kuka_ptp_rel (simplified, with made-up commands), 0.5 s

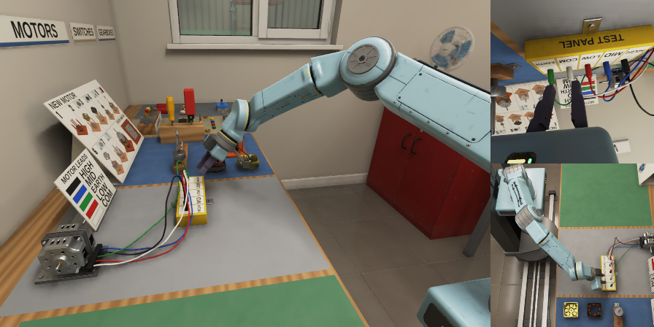R joints 72 66 31 64 3 47 -94, 536 -540 886, 64 11 -76, -16 99 0, 26. Torso joints 523. Camera 537 134 1231, -16 -88 -44, -98 18 1

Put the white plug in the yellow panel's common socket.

PTP_REL {A1 0.08, A2 -9.74, A3 -6.57, A4 1.16, A5 -7.55, A6 12.39, A7 2.13}
GRIP(72.0)
